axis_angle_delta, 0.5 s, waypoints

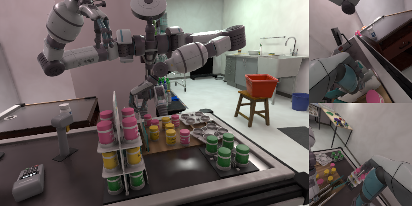R 599 -302 488, 0 0 -100, 91 41 0, 119, tips 21 -14 152, 30 130 154, 6 130 155. L 486 -165 131, 0 -7 -100, 1 100 -7, 9, tips 21 -43 153, 30 -73 154, 6 -73 154. Camera 1427 -242 469, -93 17 -31, 20 98 -7

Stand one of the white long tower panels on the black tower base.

right position: 0.0 0.0 0.0; thumb: 0.0 0.0 0.0; index: 0.0 0.0 0.0; middle: 0.0 0.0 0.0
left position: -0.1 0.1 -3.2; rotation: -0.74 0.67 -0.03 0.5; gripper: 0.9; thumb: 0.0 0.0 0.0; index: 0.0 0.0 0.0; middle: 0.0 -0.1 0.0
